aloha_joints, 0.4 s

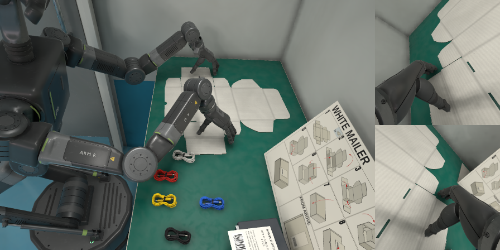R joints 78 9 -58 73 32 -96 53, 635 -53 821, -14 -7 -99, 98 -15 -13, 96, tips 15 -12 123, 21 106 124, 4 106 125, -13 107 122, -28 104 102. L joints 62 15 3 72 7 -95 -8, 655 360 821, -14 8 -99, -99 -6 13, 96, tips 15 12 123, 21 -106 124, 4 -106 125, -13 -107 122, -28 -104 102. Torso joints 180. Base. Camera 438 -684 1533, 10 69 -71, 99 -10 4
[1.083, 0.259, 0.057, 1.253, 0.118, -1.664, -0.148, 1.00, 0.015, 0.012, 0.123, 0.021, -0.106, 0.124, 0.004, -0.106, 0.125, -0.013, -0.107, 0.122, -0.028, -0.104, 0.102, 1.368, 0.159, -1.005, 1.268, 0.557, -1.683, 0.921, 1.00, 0.015, -0.012, 0.123, 0.021, 0.106, 0.124, 0.004, 0.106, 0.125, -0.013, 0.107, 0.122, -0.028, 0.104, 0.102, 0.180, 0.000, 0.000, 0.000]

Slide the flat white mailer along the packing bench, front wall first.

[1.056, 0.258, 0.061, 1.305, 0.120, -1.697, -0.143, 1.00, 0.015, 0.012, 0.123, 0.021, -0.106, 0.124, 0.004, -0.106, 0.125, -0.013, -0.107, 0.122, -0.028, -0.104, 0.102, 1.366, 0.114, -1.015, 1.268, 0.543, -1.707, 0.955, 1.00, 0.015, -0.012, 0.123, 0.021, 0.106, 0.124, 0.004, 0.106, 0.125, -0.013, 0.107, 0.122, -0.028, 0.104, 0.102, 0.179, 0.000, 0.000, 0.000]
